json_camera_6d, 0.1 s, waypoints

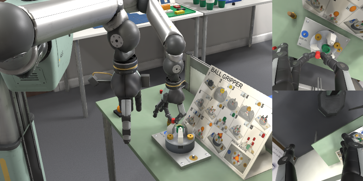R -19 79 935, 4 89 46, 5 -46 88, 126, tips 0 -75 145, 23 74 147, 0 74 147, -23 74 147. L 150 113 1420, 5 88 47, 72 29 -63, 10, tips 0 15 145, 23 -86 142, 0 -13 146, -23 -79 145. Base. Camera 897, -4 -89 -46
{"right": {"position": [-0.019, 0.079, 0.935], "rotation": [-0.998, 0.016, 0.063, 0.048, -0.465, 0.884], "gripper": 0.126, "thumb": [0.000, -0.075, 0.145], "index": [0.023, 0.074, 0.147], "middle": [0.000, 0.074, 0.147], "ring": [-0.023, 0.074, 0.147]}, "left": {"position": [0.150, 0.113, 1.420], "rotation": [0.694, -0.370, 0.618, 0.718, 0.290, -0.632], "gripper": 0.010, "thumb": [0.000, 0.015, 0.145], "index": [0.023, -0.086, 0.142], "middle": [0.000, -0.013, 0.146], "ring": [-0.023, -0.079, 0.145]}, "base": [0.000, 0.000, 0.000]}

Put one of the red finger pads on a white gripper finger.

{"right": {"position": [-0.019, 0.079, 0.934], "rotation": [-0.998, 0.016, 0.063, 0.048, -0.464, 0.884], "gripper": 0.126, "thumb": [0.000, -0.075, 0.145], "index": [0.023, 0.074, 0.147], "middle": [0.000, 0.074, 0.147], "ring": [-0.023, 0.074, 0.147]}, "left": {"position": [0.150, 0.117, 1.423], "rotation": [0.694, -0.361, 0.623, 0.718, 0.281, -0.637], "gripper": 0.000, "thumb": [0.000, 0.007, 0.141], "index": [0.023, -0.086, 0.142], "middle": [0.000, 0.001, 0.141], "ring": [-0.023, -0.078, 0.145]}, "base": [0.000, 0.000, 0.000]}
